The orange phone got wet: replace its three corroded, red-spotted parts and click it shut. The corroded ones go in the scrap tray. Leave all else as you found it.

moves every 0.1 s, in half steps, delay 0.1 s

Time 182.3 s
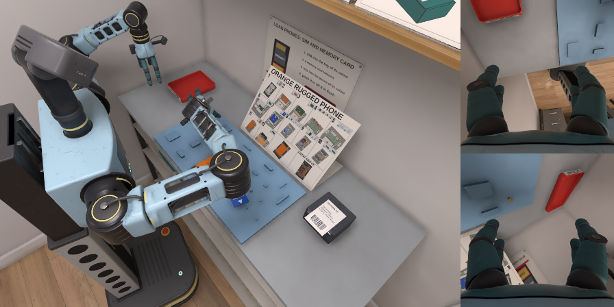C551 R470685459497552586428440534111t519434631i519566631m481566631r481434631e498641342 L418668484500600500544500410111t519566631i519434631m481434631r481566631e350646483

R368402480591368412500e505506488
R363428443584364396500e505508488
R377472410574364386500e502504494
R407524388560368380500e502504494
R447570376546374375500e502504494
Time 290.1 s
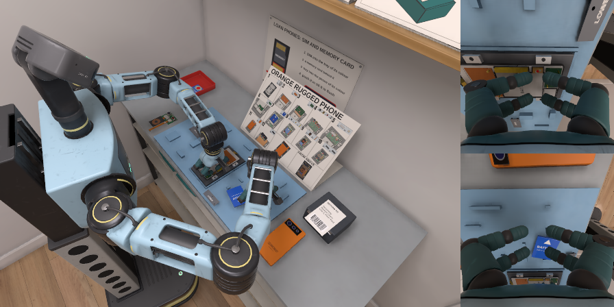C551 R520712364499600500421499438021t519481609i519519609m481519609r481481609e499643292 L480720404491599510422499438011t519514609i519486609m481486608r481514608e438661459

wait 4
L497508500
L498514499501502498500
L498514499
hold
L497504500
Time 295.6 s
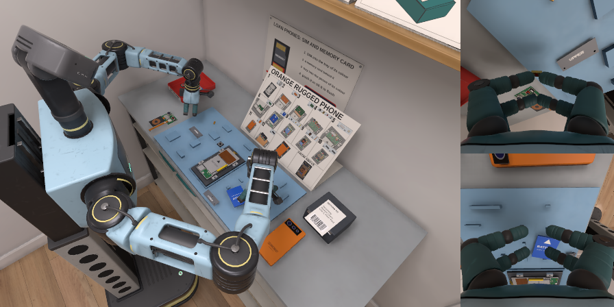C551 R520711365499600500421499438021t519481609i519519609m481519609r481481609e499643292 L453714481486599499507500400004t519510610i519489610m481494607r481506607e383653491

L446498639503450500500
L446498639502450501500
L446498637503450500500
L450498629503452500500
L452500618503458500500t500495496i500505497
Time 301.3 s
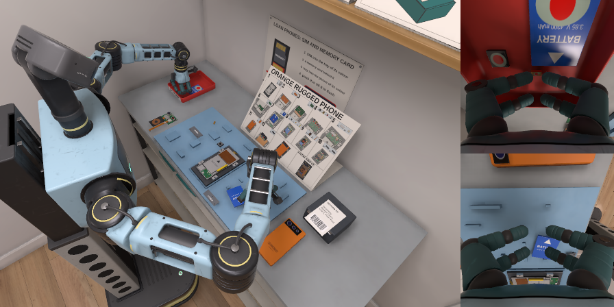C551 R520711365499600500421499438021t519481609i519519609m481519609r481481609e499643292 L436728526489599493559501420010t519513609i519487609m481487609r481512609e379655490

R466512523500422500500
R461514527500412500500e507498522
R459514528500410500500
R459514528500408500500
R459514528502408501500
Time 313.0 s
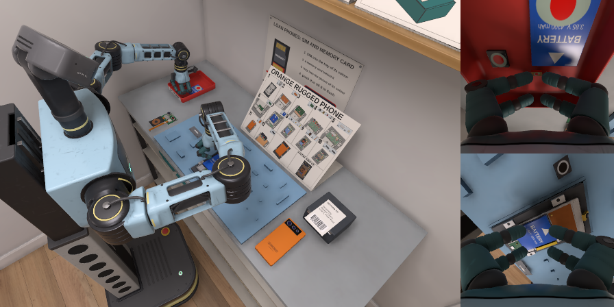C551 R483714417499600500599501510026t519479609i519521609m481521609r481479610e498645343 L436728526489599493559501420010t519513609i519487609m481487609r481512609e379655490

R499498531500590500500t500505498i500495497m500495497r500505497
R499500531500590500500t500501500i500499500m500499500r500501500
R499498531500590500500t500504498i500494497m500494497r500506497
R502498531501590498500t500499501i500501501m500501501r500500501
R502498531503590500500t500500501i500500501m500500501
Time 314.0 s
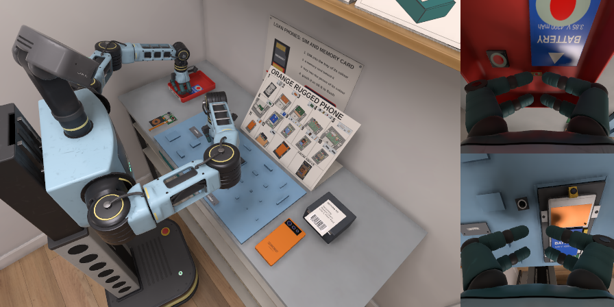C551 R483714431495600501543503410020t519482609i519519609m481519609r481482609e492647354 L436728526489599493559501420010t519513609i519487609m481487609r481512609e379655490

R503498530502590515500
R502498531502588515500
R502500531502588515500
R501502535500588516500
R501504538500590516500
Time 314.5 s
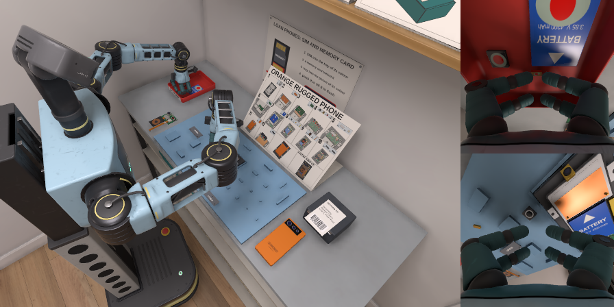C551 R484714437486599507484505401020t519482609i519519609m481519609r481482609e490650357 L436728526489599493559501420010t519513609i519487609m481487609r481512609e379655490

R501512538501590514500
R501524533502588515500
R499538523502578513500
R499546513502566513500
R499546504502544507500
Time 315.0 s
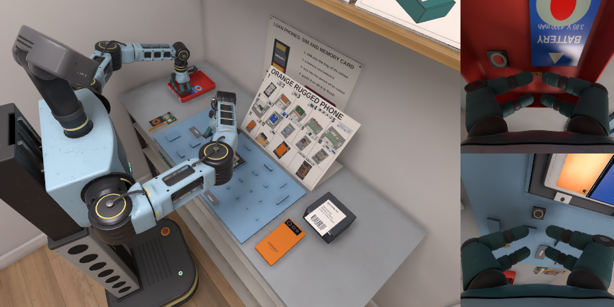C551 R484719444483597516433501425020t519482609i519519609m481519609r481482609e488653359 L436728526489599493559501420010t519513609i519487609m481487609r481512609e379655490

R500540500
R500526497
hold
hold
hold
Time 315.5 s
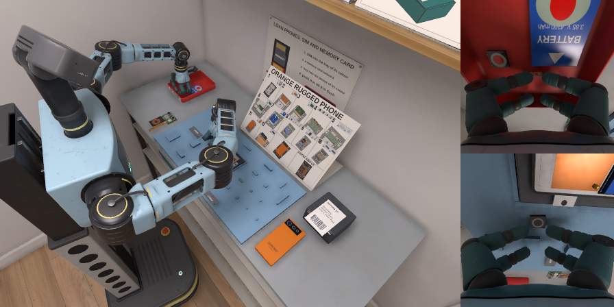C551 R484724444484597518426500433020t519482609i519519609m481519609r481482609e487656359 L436728526489599493559501420010t519513609i519487609m481487609r481512609e379655490

R498500496500500500500
hold
hold
R498498499
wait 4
R498506496
R498512496498502499500
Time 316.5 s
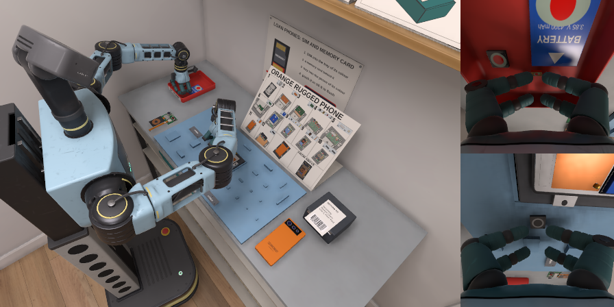C551 R484724444484597518426500433020t519482609i519519609m481519609r481482609e487656359 L436728526489599493559501420010t519513609i519487609m481487609r481512609e379655490

R498516496497502497500
R498514496
R498510496
hold
hold
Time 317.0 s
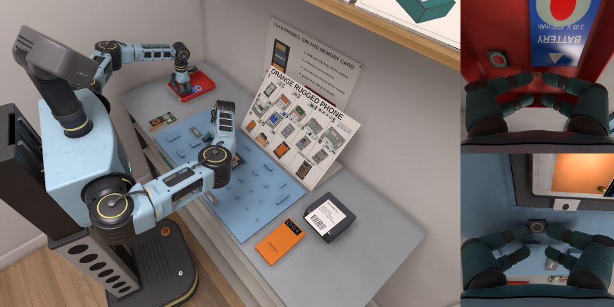C551 R484727444485597517425500433020t519482609i519519609m481519609r481482609e486657360 L436728526489599493559501420010t519513609i519487609m481487609r481512609e379655490

hold
hold
Rt500505500i500495500m500495500r500505500
hold
Rt500505500i500495500m500495500r500505500
Rt500500499i500501500m500495500r500505500
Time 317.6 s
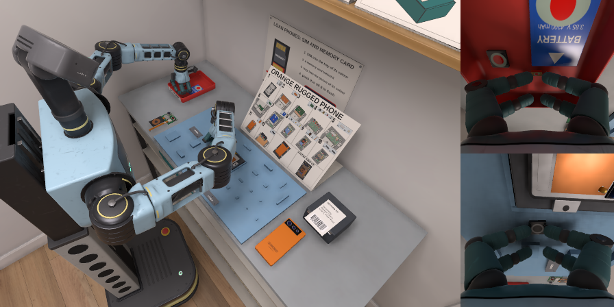C551 R484727444485597517425500433013t519486609i519515609m481514609r481486609e486657360 L436728526489599493559501420010t519513609i519487609m481487609r481512609e379655490

Rt500499500i500501500m500495500r500505500
Rm500495500r500505500
Rm500495500r500505500
Rm500495500r500505500
Rm500495500r500505500
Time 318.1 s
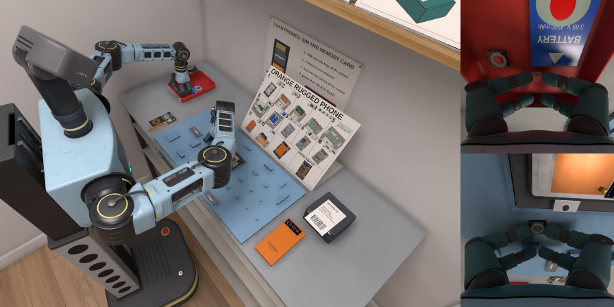C551 R484727444485597517425500433014t519485609i519516609m481508609r481493609e486657360 L436728526489599493559501420010t519513609i519487609m481487609r481512609e379655490

Rt500502499i500498499m500499499r500501499
Ri500497499m500499498r500501498
Rm500500498
Rt500502499i500497499m500498498
Rr500502499
Rr500502499
R500496497i500497499
R500492497t500502499m500497498r500503498
R500488497
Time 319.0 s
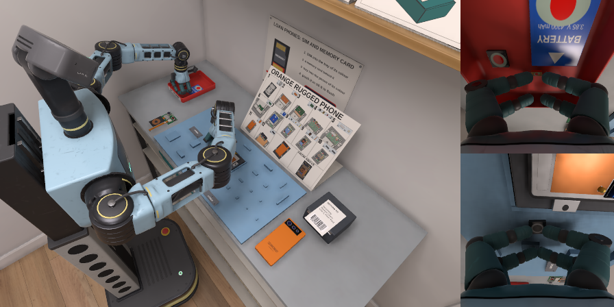C551 R484727444485597517425500433011t519486608i519514609m481507608r481494608e486657360 L436728526489599493559501420010t519513609i519487609m481487609r481512609e379655490

R500482497t500501500i500498499m500499499r500501499
R498478496
R498478496
hold
hold
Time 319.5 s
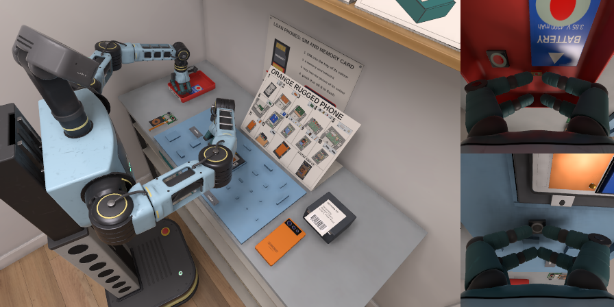C551 R484724444485597517425500433011t519486609i519514609m481507608r481494608e487655359 L436728526489599493559501420010t519513609i519487609m481487609r481512609e379655490

hold
hold
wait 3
R498476496500492500500
R497456492500482500500
R490444478500470500500
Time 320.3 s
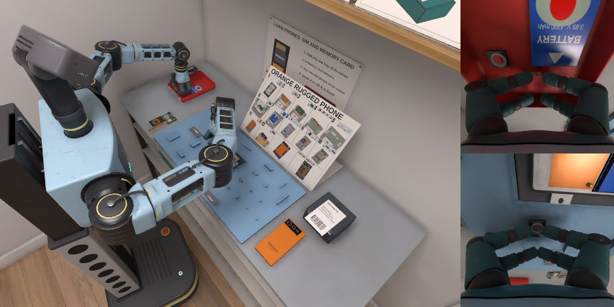C551 R484721444484597516428500431011t519486609i519514609m481507608r481494608e488654359 L436728526489599493559501420010t519513609i519487609m481487609r481512609e379655490

R483446461500458500500
R475462441500446500500
R468476427500434500500t500502499m500498499r500502499
R465490419500424500500i500497498m500497498r500503498
R462496416499416502500t500503498i500496498
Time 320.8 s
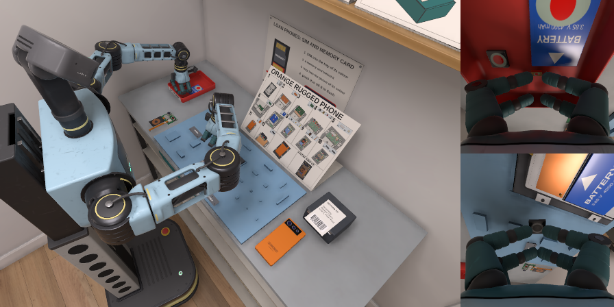C551 R479714434480597511457501410011t519487609i519514609m481507608r481494608e493651351 L436728526489599493559501420010t519513609i519487609m481487609r481512609e379655490

R463498414499414502500i500496497m500496498r500504498e522494460
R462500416499412502500i500495497
R463500414499412502500
R462500416499412502500
R462500416499414502500t500503498
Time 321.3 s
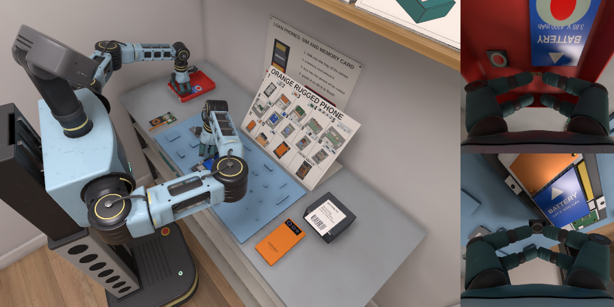C551 R472714418478597498513501401011t519487609i519514609m481506608r481494608e497650344 L436728526489599493559501420010t519513609i519487609m481487609r481512609e379655490

R462502419499420502500
R466514427497430500500
R474524439497442500500
R482532457497456500500
R489530477499470502500t500503499i500496498m500497498r500503498
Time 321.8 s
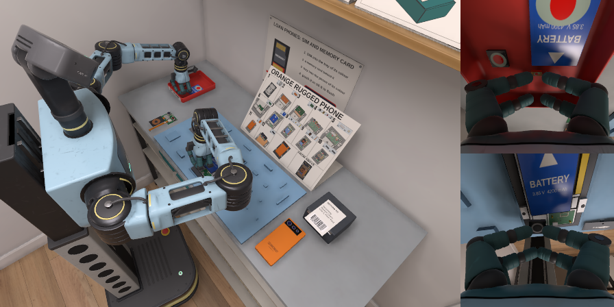C551 R466717405481597488555500417011t519487608i519514609m481506608r481494608e499650339 L436728526489599493559501420010t519513609i519487609m481487609r481512609e379655490

R495522488500482500500t500502500i500497499m500499499r500501499
hold
R498506496t500501499
hold
hold
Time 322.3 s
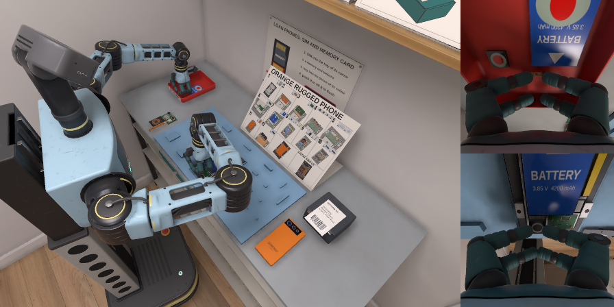C551 R466720403482597486562500421011t519487609i519514609m481507608r481494609e499652339 L436728526489599493559501420010t519513609i519487609m481487609r481512609e379655490

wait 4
R498500499
R500504497
R500506497
R500508497
R500508497
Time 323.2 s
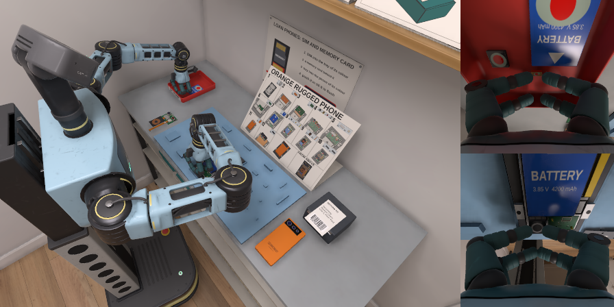C551 R466721403482597486562500421011t519487609i519514609m481507608r481494609e499652339 L436728526489599493559501420010t519513609i519487609m481487609r481512609e379655490

R498508496
hold
hold
hold
hold
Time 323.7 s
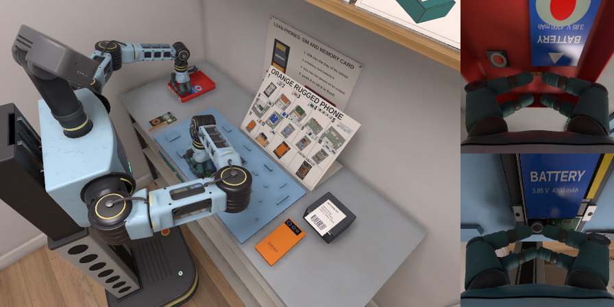C551 R466722403482597486562500421011t519486609i519514609m481507608r481494609e499652339 L436728526489599493559501420010t519513609i519487609m481487609r481512609e379655490

hold
R498500499i500499499r500501499
Rt500501500i500500501m500500501r500500501
Rt500498500i500502500m500502500r500498500
Rt500495500i500504500m500505500r500496500
Ri500505500r500495499
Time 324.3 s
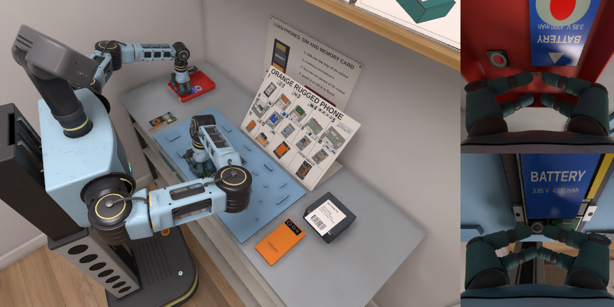C551 R466722403482597486562500421011t519486609i519514609m481507609r481493609e499652339 L436728526489599493559501420010t519513609i519487609m481487609r481512609e379655490

R500500497t500498500m500505500r500495500
Ri500501500m500506500r500493500
Rt500501500i500499500
R500498497m500504500
R500496497r500498500
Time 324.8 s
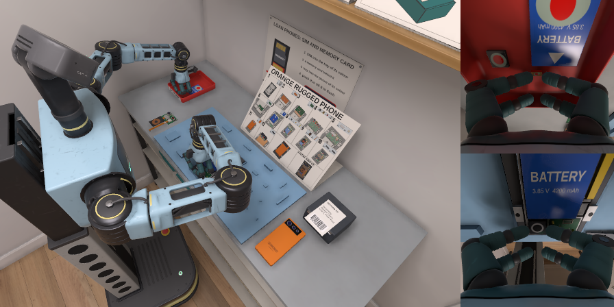C551 R466722403482597486562500421019t519483609i519518609m481515609r481485609e499653339 L436728526489599493559501420010t519513609i519487609m481487609r481512609e379655490

R498490499
R497486497
R497486497
R500490497
R500494497
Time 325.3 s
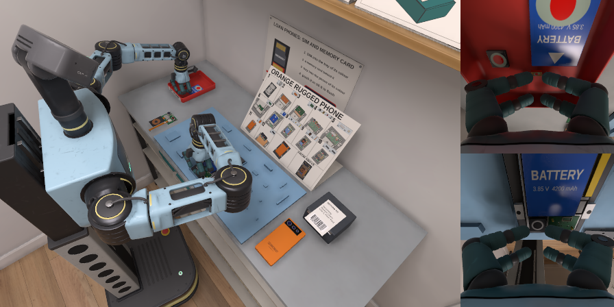C551 R465720403482597486562500421018t519483609i519517609m481517609r481483609e499652339 L436728526489599493559501420010t519513609i519487609m481487609r481512609e379655490

hold
hold
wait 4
L500472497t500502500i500498500m500498500r500503500
L498446496500502500500
L505424488500508500500
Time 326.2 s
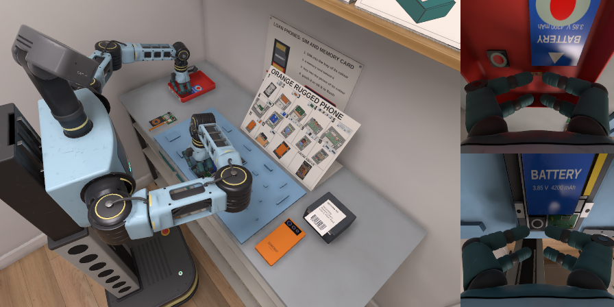C551 R466720403482597486562500421018t519483609i519517609m481517609r481483609e499652339 L437726526489599493559501419012t519514609i519486609m481486609r481513609e378654490

L514420478500516500500
L531438456499526502500
L548458433499534502500
L565478411499546502500
L577488395499556502500
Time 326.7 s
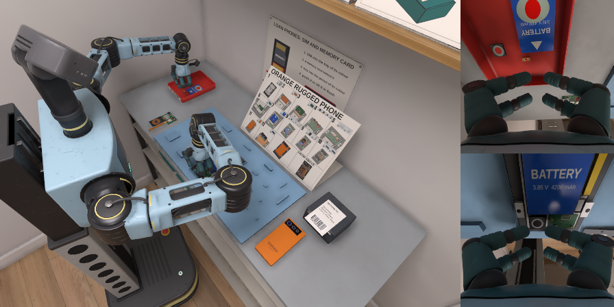C551 R465720403482597486562500421018t519483609i519517609m481517609r481483609e499652339 L440715521488599494550501413014t519515609i519485609m481485609r481515609e378651491

L586494384500562500500
L589496378498566499500
L589498378498566499500
L589498378497566500500
L587498380499566502500e587504486
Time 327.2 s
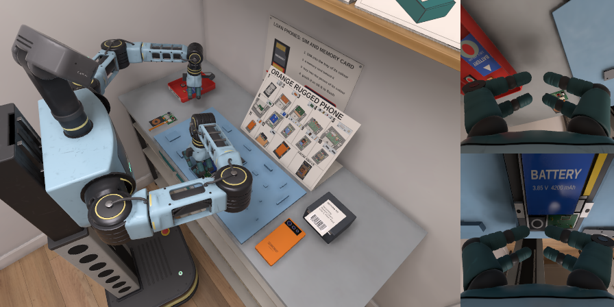C551 R466720403482597486562500421018t519483609i519517609m481517609r481483609e499652339 L458714497486599500507501400014t519515609i519485609m481485609r481515609e391654490

L585500386500562500500e588504482
L574506398500552500500
L561518415498542499500
L543536439498532499500
L527552460498524499500
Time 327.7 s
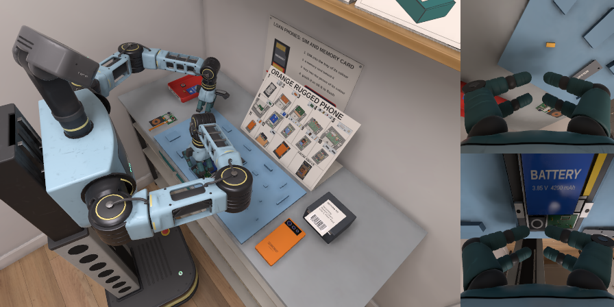C551 R466720403482597486562500421018t519483609i519517609m481517609r481483609e499652339 L473715477486599505470500405014t519515609i519485609m481485609r481515609e406655486

L513554477
L505546488500508500500
L502528494
hold
hold
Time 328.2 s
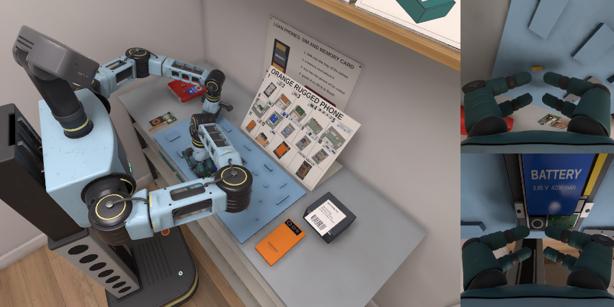C551 R466720403482597486562500421018t519483609i519517609m481517609r481483609e499652339 L476724474487599505462500408014t519515609i519485609m481485609r481515609e408659485

hold
L498500499
hold
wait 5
L498502496503494508500
L498506496508490518500
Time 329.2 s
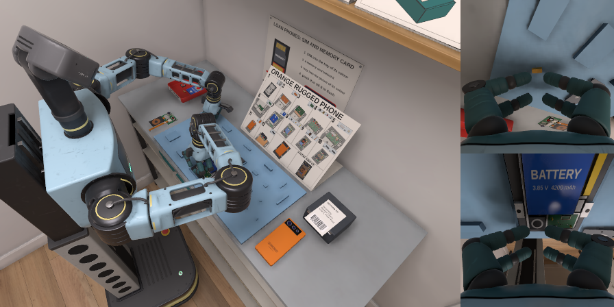C551 R466720403482597486562500421018t519483609i519517609m481517609r481483609e499652339 L476725474487599505462500408014t519515609i519485609m481485609r481515609e409659484

L498510496512486526500
L498510496513486528500
L498508496510488522500
hold
hold
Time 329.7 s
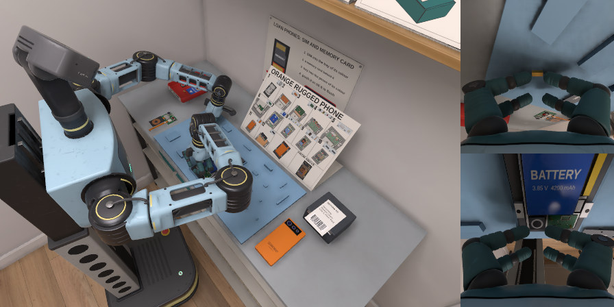C551 R466720403482597486562500421018t519483609i519517609m481517609r481483609e499652339 L475727474471595510470501405014t519515609i519485609m481485609r481515609e417660480

hold
hold
hold
Lt500495500i500505500m500505500r500496500
hold
Lt500495500i500505500r500496500
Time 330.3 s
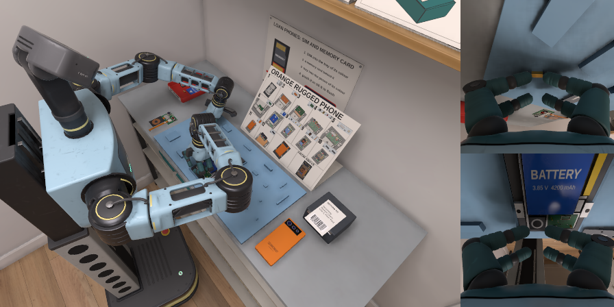C551 R466720403482597486562500421018t519483609i519517609m481517609r481483609e499652339 L475727474470595510470501404008t519512609i519487609m481488609r481513609e417660480

Lt500501500i500500499m500505501r500496501
Lt500501500i500499500m500505501r500496501
Lm500505500r500495500
Lm500504500r500495500
Lt500499499i500501499m500501499r500499499
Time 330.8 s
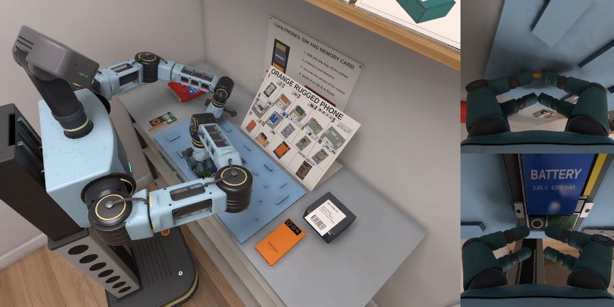C551 R466720403482597486562500421018t519483609i519517609m481517609r481483609e499652339 L475727474470595510470501404007t519512609i519488609m481494609r481508609e417660480

Lt500498499i500503498m500502498r500498498
Lr500499498
Li500503499r500498498
hold
L498498499t500499499m500502498
L498496499t500498499i500503499m500503498r500498498
L498492499r500497498
L498488499i500502499r500498499
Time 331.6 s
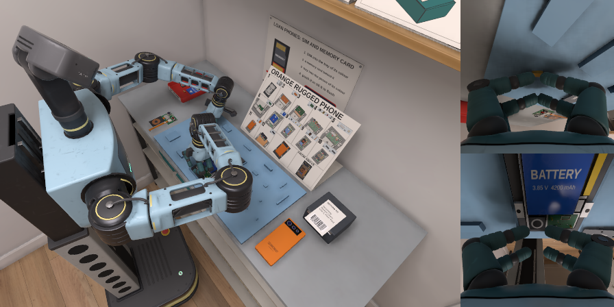C551 R466720403482597486562500421018t519483609i519517609m481517609r481483609e499652339 L475726474470595510470501404005t519511608i519489608m481495608r481507608e417660480

L500482497t500499500m500502499r500499499
L500478497
L500478497r500498499
hold
hold
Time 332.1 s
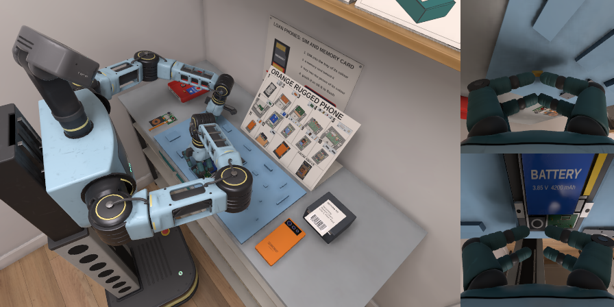C551 R466720403482597486562500421018t519483609i519517609m481517609r481483609e499652339 L475723474470595510470501404005t519511609i519489608m481495609r481508608e417659480

hold
hold
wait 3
R505484494501500498500 L498474493498504499500
R515470486 L499454486498506499500
R536466471503500497500 L499444465500510497500
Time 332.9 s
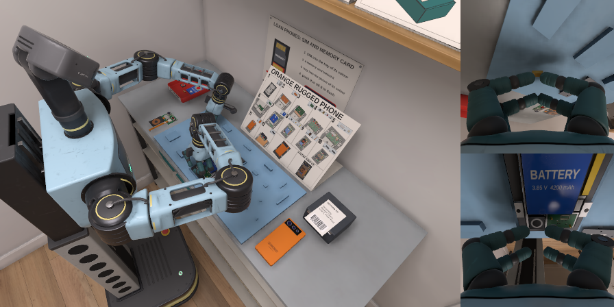C551 R466718403482598486562500421018t519483609i519517609m481517609r481483609e499651338 L475720473470595510469501405005t519511609i519489608m481495609r481507609e417657481

R559472454504500495500 L502450440498512496500
R582480437505500491500 L505466406497520495500
R597484426506500490500 L506482378494528495500
R608486419506500490500 L508492358492534493500
R612486415506500490500e509482390 L508496349494536492500
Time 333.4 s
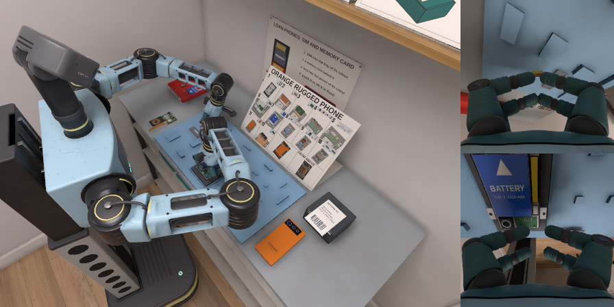C551 R479714393486599490562500421018t519483609i519517609m481517609r481483609e502648327 L476714459475596512458500409005t519511609i519489608m481495609r481507609e418656480

R612486415506500490500e500480394 L507498346492536491500t500498499i500503499
R612486415508500488500 L507498346492538491500i500503498m500503498r500497498
R614486416508500488500 L507500346491538492500t500497498m500504498r500496498
R612486418508500488500 L507500346491538492500i500504497m500504497r500496497
R607488421506500490500 L508500355491534492500i500504498r500496498
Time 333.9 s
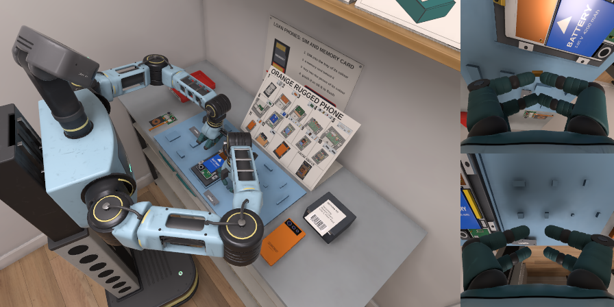C551 R504711375494600496562501421018t519483609i519517609m481517609r481483609e501644302 L478714426484598513435500424005t519511609i519489609m481495609r481507608e430658470

R596488427506500490500 L506500366492530491500i500504497
R581490438505500491500 L504510389494524492500m500504497r500496497
R565494451504500493500 L503522415494520495500i500505497
R546502466 L501532445495514496500
R528510480 L500534470497510497500r500496498
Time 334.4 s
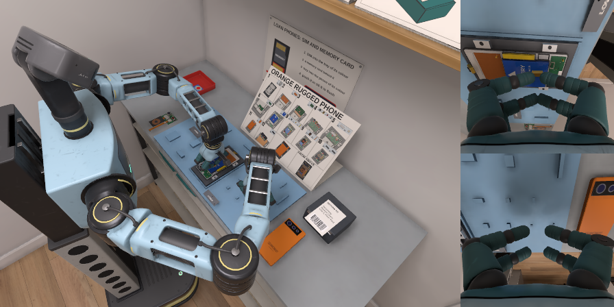C551 R520710363499600500562501421018t519483609i519517609m481517609r481483609e498644291 L480716405490599512423500436005t519511609i519489609m481495608r481507608e438660459

R514510491500500497500 L498526487
Lt500498499i500503498m500503499r500497499
Lt500499499m500502499r500498499
L497502500498500499500
hold
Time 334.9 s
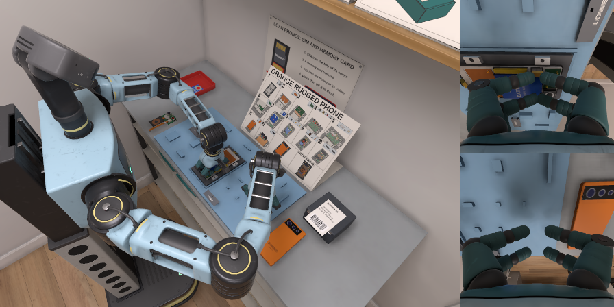C551 R522711362500600500562500421018t519483609i519517609m481517609r481483609e498645290 L480720403492599511421500438005t519511609i519489609m481495609r481507609e438662458

R497498500
hold
hold
R496498502 L497498503
R495498503 L496500505
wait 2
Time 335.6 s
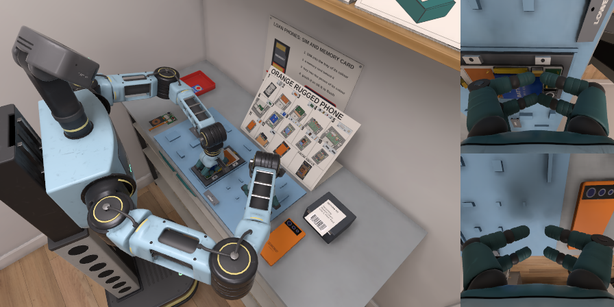C551 R522711362500600500562500421018t519483609i519517609m481517609r481483609e498645290 L480720404492599511421500438005t519511609i519490609m481495609r481507609e438662459

hold
L497498500
hold
R499498502
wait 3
R497498500
hold
hold
L497502500
L497504500
L497508500
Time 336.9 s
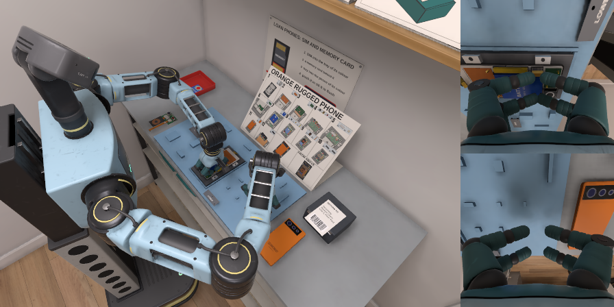C551 R522711362500600500562500421018t519483609i519517609m481517609r481483609e498645290 L479720404492599511421500438005t519511609i519490609m481495609r481507609e438662459

L499508502502500501500
L499508502
L499508502
hold
hold
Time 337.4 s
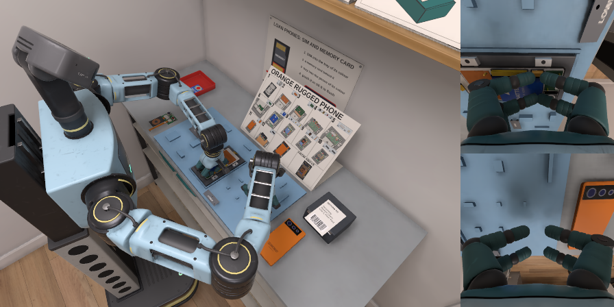C551 R522711362500600500562500421018t519483609i519517609m481517609r481483609e498645290 L480722404491599512421500438005t519511609i519490609m481495609r481507609e438663458

hold
Lt500499500i500502499m500502499r500498499
Li500501500m500501500r500499500
Lt500501500i500499500m500499500r500501500
Lt500503500i500497500m500497500r500503500
hold
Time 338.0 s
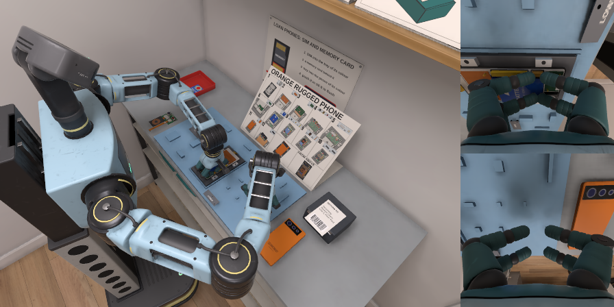C551 R522711362500600500562500421018t519483609i519517609m481517609r481483609e498645290 L480722404491599511421500438005t519511609i519489609m481494610r481508610e438663458

Lt500501500m500496499r500504499
hold
L497496500m500497500r500503500
L497494500
L497488500m500497500
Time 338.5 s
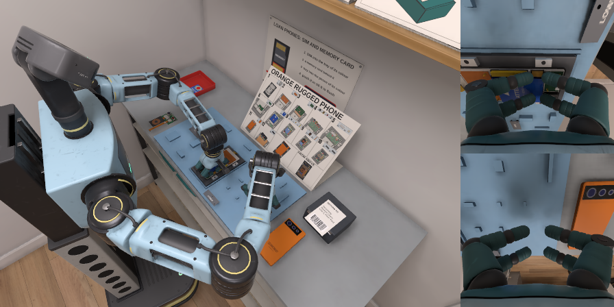C551 R522711362500600500562500421018t519483609i519517609m481517609r481483609e498645290 L480722404491599512421500438009t519513609i519487608m481489609r481512609e438663458

L497486500
L499486502
hold
hold
hold
